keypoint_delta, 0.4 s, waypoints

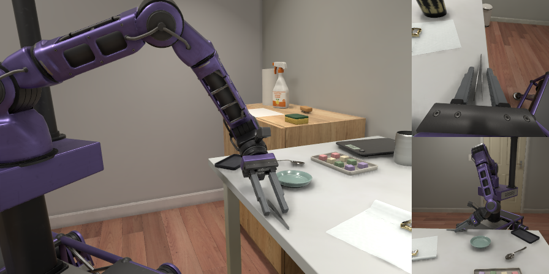R 133 307 592, 15 57 -81, -98 -1 -18, 30. Camera 1063, -1 23 97, 100 6 0

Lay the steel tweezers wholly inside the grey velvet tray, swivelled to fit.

R500499500470500495530500506
